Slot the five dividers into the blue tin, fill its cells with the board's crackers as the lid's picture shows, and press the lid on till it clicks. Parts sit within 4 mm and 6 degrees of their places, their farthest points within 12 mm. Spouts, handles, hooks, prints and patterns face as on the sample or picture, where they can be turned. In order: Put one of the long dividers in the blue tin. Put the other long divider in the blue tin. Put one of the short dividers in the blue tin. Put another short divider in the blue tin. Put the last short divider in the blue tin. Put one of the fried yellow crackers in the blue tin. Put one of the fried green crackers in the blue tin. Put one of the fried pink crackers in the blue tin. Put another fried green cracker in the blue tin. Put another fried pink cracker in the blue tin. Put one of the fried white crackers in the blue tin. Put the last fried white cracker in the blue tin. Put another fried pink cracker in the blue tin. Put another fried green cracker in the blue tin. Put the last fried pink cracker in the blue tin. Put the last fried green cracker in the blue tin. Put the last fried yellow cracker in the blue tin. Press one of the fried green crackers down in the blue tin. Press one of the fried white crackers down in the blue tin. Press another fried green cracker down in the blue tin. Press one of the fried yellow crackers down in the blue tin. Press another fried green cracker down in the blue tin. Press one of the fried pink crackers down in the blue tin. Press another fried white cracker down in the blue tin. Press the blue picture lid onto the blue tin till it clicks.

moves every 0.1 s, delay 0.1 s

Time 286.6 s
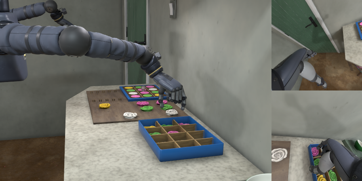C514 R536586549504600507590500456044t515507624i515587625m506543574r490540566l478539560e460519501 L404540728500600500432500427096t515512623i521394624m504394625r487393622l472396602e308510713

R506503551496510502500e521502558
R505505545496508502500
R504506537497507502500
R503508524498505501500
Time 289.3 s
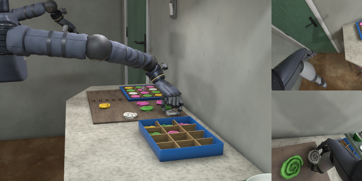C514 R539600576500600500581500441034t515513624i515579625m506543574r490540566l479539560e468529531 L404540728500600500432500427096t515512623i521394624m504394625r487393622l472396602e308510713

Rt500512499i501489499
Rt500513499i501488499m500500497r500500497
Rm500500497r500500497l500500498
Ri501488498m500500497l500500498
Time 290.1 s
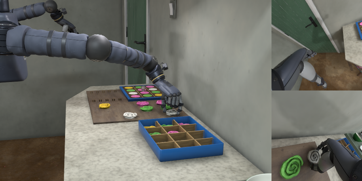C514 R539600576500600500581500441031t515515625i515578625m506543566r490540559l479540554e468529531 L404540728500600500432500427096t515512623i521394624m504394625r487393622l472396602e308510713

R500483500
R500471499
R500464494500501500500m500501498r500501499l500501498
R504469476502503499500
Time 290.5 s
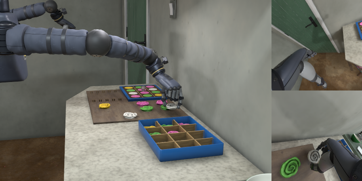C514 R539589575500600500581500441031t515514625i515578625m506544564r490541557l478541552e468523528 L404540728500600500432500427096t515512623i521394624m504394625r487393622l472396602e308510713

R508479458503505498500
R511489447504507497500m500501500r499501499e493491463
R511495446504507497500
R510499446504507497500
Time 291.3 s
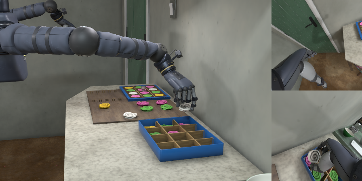C514 R548584531511599510568500426032t515514625i515578625m506545563r490542556l478542551e460521500 L404540728500600500432500427096t515512623i521394624m504394625r487393622l472396602e308510713

R507507460502506497500e492503484
R505509474501504498500
R503509486501502498500
R501506494
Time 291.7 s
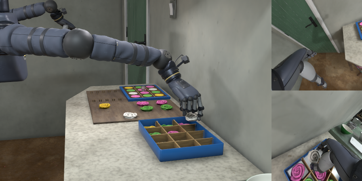C514 R551588519515598512563500422032t515514625i515578625m506545563r490542556l478542551e458523495 L404540728500600500432500427096t515512623i521394624m504394625r487393622l472396602e308510713

hold
R500500500
hold
R500501500
R499507500
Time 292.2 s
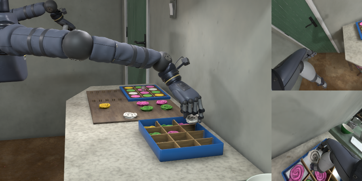C514 R551589518515598512563500422032t515514625i515578625m506545563r490542556l478542551e457523495 L404540728500600500432500427096t515512623i521394624m504394625r487393622l472396602e308510713

R497514500
R497516500
R499515500
R500509500
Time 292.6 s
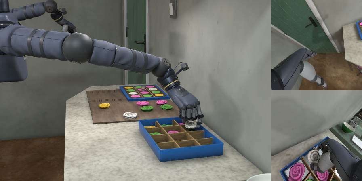C514 R550595518515598512563500422032t515514625i515578625m506545563r490542556l478542551e458526495 L404540728500600500432500427096t515512623i521394624m504394625r487393622l472396602e308510713

Rt501509499i501491499r500501500
Rt500503500i500497500r500501500
Rt500499500i500501500r500499500
Rt500498500i500502500r500499500
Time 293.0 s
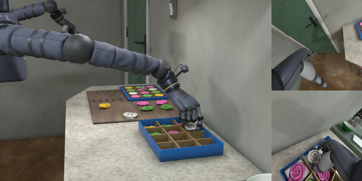C514 R550595518515598512563500422034t515514625i515580625m506545563r490542556l478542551e458526496 L404540728500600500432500427096t515512623i521394624m504394625r487393622l472396602e308510713

Rt500496500i500503500
Rt500495500i500504500
Rt500494500i500505500m500499505r500500503l500498504
Rt500494500i500503500m500500506r500499504l500499503
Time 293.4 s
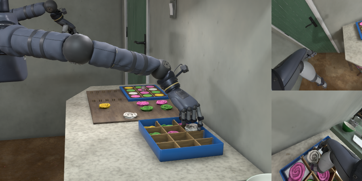C514 R550595518515598512563500422037t515512624i515584625m506545564r490542557l478541551e458526495 L404540728500600500432500427096t515512623i521394624m504394625r487393622l472396602e308510713

Rt500494500m500500506r500499507l501498506
Rt500494500m500500506
Rm500499505r500499504l500500503
Rm500499504r500500502l500500502
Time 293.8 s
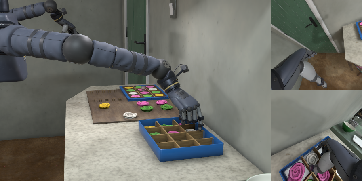C514 R550595518515598512563500422041t515509625i515585625m506544572r490540564l479539557e457526495 L404540728500600500432500427096t515512623i521394624m504394625r487393622l472396602e308510713

Rr500500502l500500502
Rr500500502
hold
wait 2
Rt499500499
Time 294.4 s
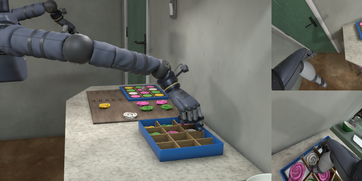C514 R550595518515598512563500422044t515506624i515585625m506544574r490540566l478539559e458526496 L404540728500600500432500427096t515512623i521394624m504394625r487393622l472396602e308510713

Rt499501499
R500500500500500500500t500502500
R500495500t500503500
R500488500
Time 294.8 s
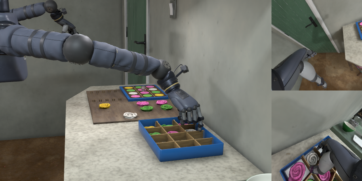C514 R550595519515598512563500422042t515507624i515585625m506544574r490540566l478539559e458526495 L404540728500600500432500427096t515512623i521394624m504394625r487393622l472396602e308510713

R493483506500500501500t500502500
R484481514499499501500t500499500i500501500
R474484523498498502500t500498500i500502500e497488492
R466489530498498503500e497490495
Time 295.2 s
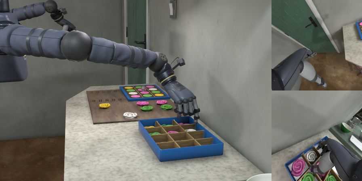C514 R543587524513599511564500423042t515508624i515586625m506544574r490540566l478539559e456522493 L404540728500600500432500427096t515512623i521394624m504394625r487393622l472396602e308510713

R462495534498498503500e499494498
R462498535497498504500e500495501
R462500535497497504500e502496504
R461500535497497504500e504496507
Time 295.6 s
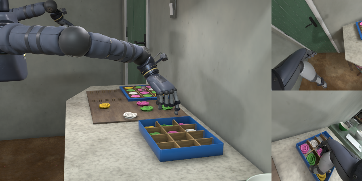C514 R525586541508599507567500426043t515507624i515587625m506544574r490540566l478539559e456519493 L404540728500600500432500427096t515512623i521394624m504394625r487393622l472396602e308510713

R461500535497498504500
R461501535498498503500
R461502535498498503500
R462503534497498504500e510500519
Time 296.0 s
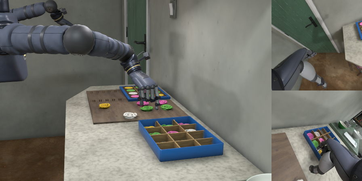C514 R510586554504600504569500427043t515507624i515587625m506544574r490540566l478539559e459519498 L404540728500600500432500427096t515512623i521394624m504394625r487393622l472396602e308510713

R466505531497497504500e510499521
R470506527498498503500e509501521
R478507519499499502500
R487508512
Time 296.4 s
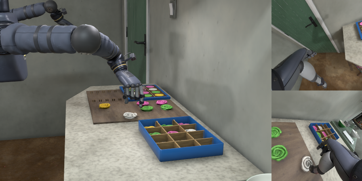C514 R497588565500600500571500429043t515507624i515587625m506544574r490540566l478539559e463520506 L404540728500600500432500427096t515512623i521394624m504394625r487393622l472396602e308510713

R494507506500499501500
hold
hold
hold
R500505500
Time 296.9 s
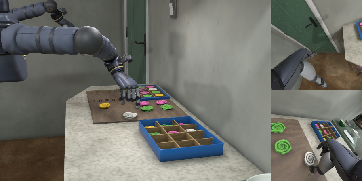C514 R495590567500600500571500430043t515507624i515587625m506544574r490540566l478539559e463521508 L404540728500600500432500427096t515512623i521394624m504394625r487393622l472396602e308510713

R499512500
R499518500500501500500
R500520500
R500518499
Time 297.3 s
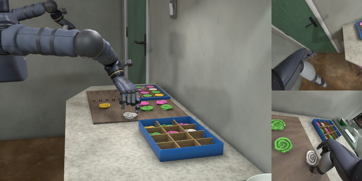C514 R495597567499600500571500429043t515507624i515587625m506544574r490540566l478539559e464525509 L404540728500600500432500427096t515512623i521394624m504394625r487393622l472396602e308510713

R500513499500500499500
R499507500
hold
R500500500
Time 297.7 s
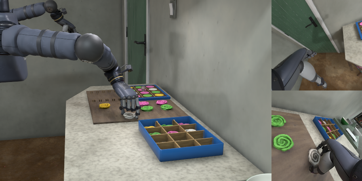C514 R495601567500600500571500429043t515507624i515587625m506544574r490540566l478539559e464527509 L404540728500600500432500427096t515512623i521394624m504394625r487393622l472396602e308510713

Rt500505500i500495500
Rt500506500
Ri500495500
Rt500504500i500495500
Rt500504500i500495500
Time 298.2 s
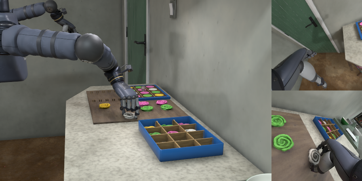C514 R495601567500600500571500429034t515513624i515580625m506544574r490540566l478539559e464527509 L404540728500600500432500427096t515512623i521394624m504394625r487393622l472396602e308510713

Ri500495500
Rt501501500i501498500
Rt501506500i501494500m500500499r500500498l501500499
Rt501510499i501490499m500500497r500500497l501500497
Rt501511499i501489499
Rt501513499i501488499m500500497r500500497
Ri501488498m500500497r500500497l501500498
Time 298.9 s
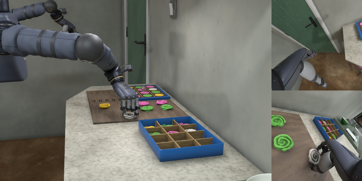C514 R495601566500600500571500429031t515514624i515578625m506544571r490540563l479539556e464527509 L404540728500600500432500427096t515512623i521394624m504394625r487393622l472396602e308510713

Rm500500497l501501498
Rt500512499i501488498m500500497r500500497l500501498
hold
R500499500m500500497r500501497l500500498
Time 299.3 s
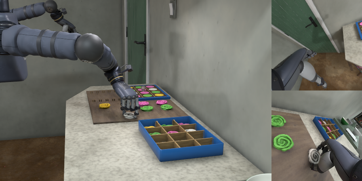C514 R495601566500600500571500429031t515514624i515578625m506544567r490540560l479540554e464527509 L404540728500600500432500427096t515512623i521394624m504394625r487393622l472396602e308510713

R500493500
R500484500m500500497r500501498l500501498e500488498
R500473500
R501466496
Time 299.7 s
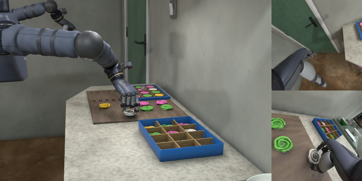C514 R495594567500600500571500429031t515514624i515577625m506544564r490541557l478541552e464523509 L404540728500600500432500427096t515512623i521394624m504394625r487393622l472396602e308510713

R507469481501501499500m500501498r500501499l500501499
R513477465
R516486454502502498500e480492460
R517493451503502497500r499501499e476495458
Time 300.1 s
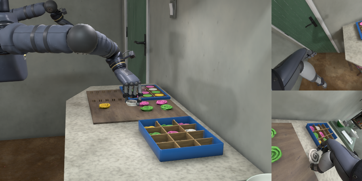C514 R500584554502600502570500428032t515514624i515577625m506545562r490542556l478542551e458518496 L404540728500600500432500427096t515512623i521394624m504394625r487393622l472396602e308510713

R517497450503502497500e474498461
R517499451502502497500
R518499451502502497500
R518500451502502497500
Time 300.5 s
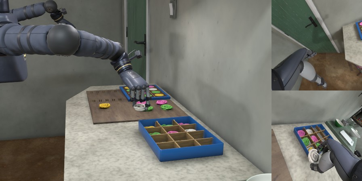C514 R507583532507600506568500426032t515514624i515577625m506545562r490542556l478542551e446518480 L404540728500600500432500427096t515512623i521394624m504394625r487393622l472396602e308511713

R517501450502503497500
R517502450502502497500
R517502451503502497500e478502482
R517503453503502497500e480500485
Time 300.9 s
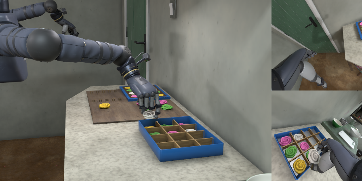C514 R515584511511599510565500424032t515514624i515577625m506545562r490542556l478542551e436520470 L404540728500600500432500427096t515512623i521394624m504394625r487393622l472396602e308510713

R515506458502502497500
R512508465501502498500
R508509476
R504509487500501499500
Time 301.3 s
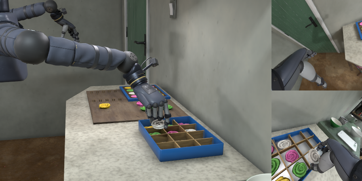C514 R521587496514598512563500423032t515514624i515577625m506545562r490542556l478542551e431521467 L404540728500600500432500427096t515512623i521394624m504394625r487393622l472396602e308510713

R501506495
R500502499500500499500
hold
hold
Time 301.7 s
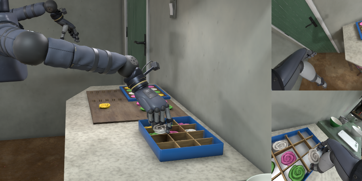C514 R521588494515598512563500422032t515514624i515577625m506545562r490542556l478542551e431522467 L404540728500600500432500427096t515512623i521394624m504394625r487393622l472396602e308510713

R500507500
R499514500
R499516500
R500514500501500500500
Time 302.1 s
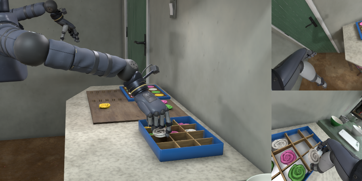C514 R521593494515598512563500422032t515514624i515577625m506545562r490542556l478542551e431522467 L404540728500600500432500427096t515512623i521394624m504394625r487393622l472396602e308510713

R500508500
R500502500t501510499i501491499
Rt500503500i500497500
Rt500499500i500501500
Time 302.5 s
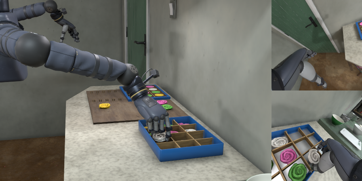C514 R521595494515598512563500422032t515514624i515578625m506545562r490542556l478542551e432523467 L404540728500600500432500427096t515512623i521394624m504394625r487393622l472396602e308510713

Rt500498500i500502500
Rt500497500i500504500
Rt500496500i500505500
Rt500495500i500507500m500499505r500500503l501498503
R500501500i500506500m500499506r500499504l500499503
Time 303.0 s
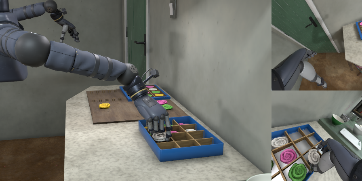C514 R521595494515598512563500422037t515511625i515582625m506545562r490542556l478542551e432523467 L404540728500600500432500427096t515512623i521394624m504394625r487393622l472396602e308510713

Rt500496500m500500506r500498507l500499504
Ri500501500m500500506r500500504l500499502
Rt501496500i500499500m500500506r500500504l501497504
Rr500500502l501498503
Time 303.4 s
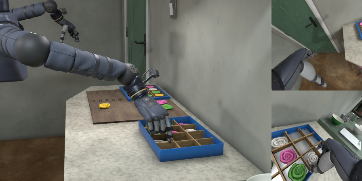C514 R521595494515598512563501422041t515509625i515586625m506544571r490541562l478540555e432523467 L404540728500600500432500427096t515512623i521394624m504394625r487393622l472396602e308510713

Rr500500502l501499504
Rm500500501r500500502l501500502
hold
R500499500r500499501
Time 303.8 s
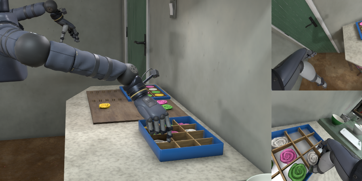C514 R521595494514598513563501422043t516507624i515585625m506544574r490541565l479538559e432523467 L404540728500600500432500427096t515512623i521394624m504394625r487393622l472396602e308510713

R500493500t499500499l500501500
R500485503t499501500
R499481516499499500500t500502500
R497481530t500499500i500502500
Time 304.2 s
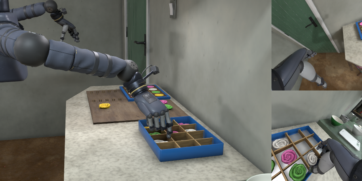C514 R520590497514598512563500423042t515507624i515585625m506544574r490540566l479539559e432522467 L404540728500600500432500427096t515512623i521394624m504394625r487393622l472396602e308510713

R496487544499498501500t500499500e518493513 Le500500500
R495493552498497502500
R495496555498497503500
R495499556498497503500
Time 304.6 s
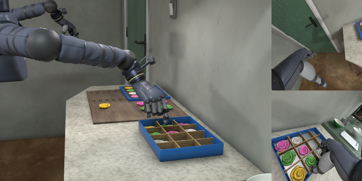C514 R518586518512599510566500425044t515506624i515587625m506544574r490540566l479539559e441520475 L404540728500600500432500427096t515512623i521394624m504394625r487393622l472396602e308510713

R495500555498497502500e529498530
R495500555498497502500e529496534
R494500555499497502500e528497537
R495500556499497502500e526497539
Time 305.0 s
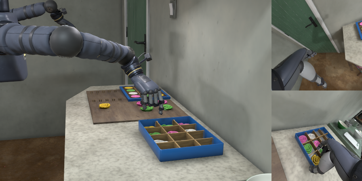C514 R516586542508599508569500428044t515506624i515587625m506544574r490540566l479539559e454519489 L404540728500600500432500427096t515512623i521394624m504394625r487393622l472396602e308510713

R495500555498498502500
R495500555498498502500
R494500555498497502500
R494500555498497502500e516501546
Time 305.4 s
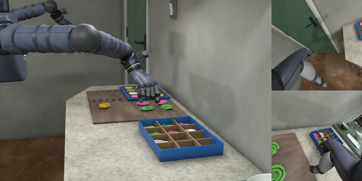C514 R513586566505600505572500431044t515506624i515587625m506544574r490540566l479539559e463519508 L404540728500600500432500427096t515512623i521394624m504394625r487393622l472396602e308510713

R495500555498497501500e513500548
R495501555498497501500e510502550
R495502555499497502500e507502553
R495503554499497502500
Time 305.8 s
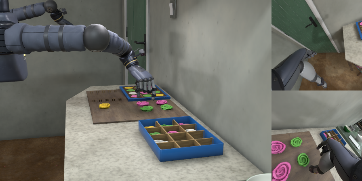C514 R511586590502600502575500434044t515506624i515587625m506544574r490540566l479539559e468520530 L404540728500600500432500427096t515512623i521394624m504394625r487393622l472396602e308510713

R495505548498497501500
R495507541498498501500
R497507529
R498508516500499500500
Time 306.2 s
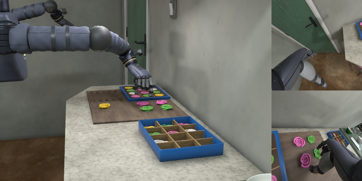C514 R509589608500600499577499436044t515506624i515587625m506544574r490540566l479539559e467523548 L404540728500600500432500427096t515512623i521394624m504394625r487393622l472396602e308510713

R500506506
hold
hold
hold
R500505499
